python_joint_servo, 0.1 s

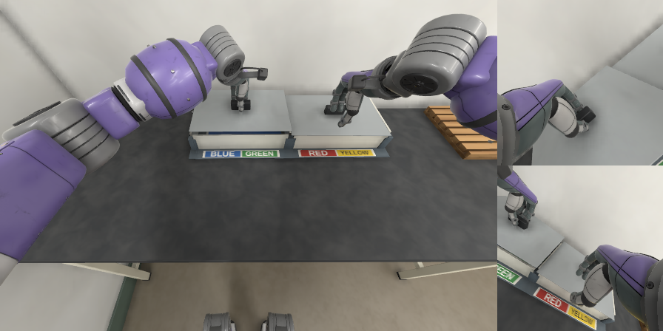R joints 106 63 -77 120 51 -72 60, 540 -220 167, 8 0 -100, 100 1 8, 35, tips 15 22 124, 22 72 125, 4 72 125, -12 73 121. L joints 98 18 -69 75 40 -71 46, 664 21 106, 3 -1 -100, -99 15 -3, 12, tips 16 -30 124, 21 -58 125, 3 -56 125, -13 -53 122. Torso joints 402. Base. Head 0 54. Camera 169 0 471, 58 0 -81, 0 -100 0
right.servo_j([1.852, 1.100, -1.347, 2.093, 0.884, -1.251, 1.053])
right.gripper.move(0.035)
right.move_thumb(0.015, 0.022, 0.124)
right.move_index(0.022, 0.072, 0.125)
right.move_middle(0.004, 0.072, 0.125)
right.move_ring(-0.012, 0.073, 0.121)
left.servo_j([1.711, 0.310, -1.198, 1.316, 0.698, -1.237, 0.811])
left.gripper.move(0.012)
left.move_thumb(0.016, -0.030, 0.124)
left.move_index(0.021, -0.058, 0.125)
left.move_middle(0.003, -0.056, 0.125)
left.move_ring(-0.013, -0.053, 0.122)
torso.move(0.402)
base.move(0.000, 0.000, 0.000)
head.move(0.001, 0.949)

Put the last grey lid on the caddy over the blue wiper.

right.servo_j([1.852, 1.100, -1.347, 2.094, 0.884, -1.251, 1.053])
right.gripper.move(0.036)
right.move_index(0.022, 0.073, 0.126)
right.move_ring(-0.012, 0.072, 0.121)
left.servo_j([1.701, 0.310, -1.199, 1.313, 0.690, -1.227, 0.812])
left.gripper.move(0.000)
left.move_thumb(0.013, -0.068, 0.107)
left.move_index(0.020, -0.035, 0.115)
left.move_middle(0.004, -0.046, 0.120)
left.move_ring(-0.012, -0.046, 0.119)
